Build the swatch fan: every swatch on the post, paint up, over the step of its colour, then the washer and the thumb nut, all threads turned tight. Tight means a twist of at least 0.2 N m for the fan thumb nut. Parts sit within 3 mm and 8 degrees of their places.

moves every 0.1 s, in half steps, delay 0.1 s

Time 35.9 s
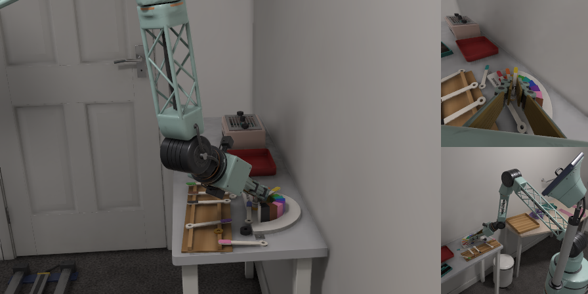C521 R524654553552558562576500435010e456489498

hold
hold
hold
R492490492
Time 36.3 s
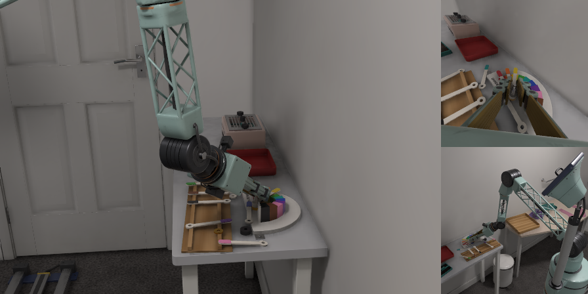C521 R524654553553559562576499435018e455489498

R486478483
R475458467
R465446461499500502500
R460446466491500505500
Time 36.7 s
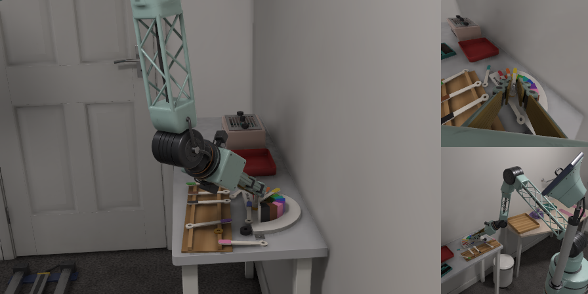C521 R520650550553559561576499435018e453484495

R462456482483500508500
R467474505475502513500
R471488522469504517500
R473500536464504517500
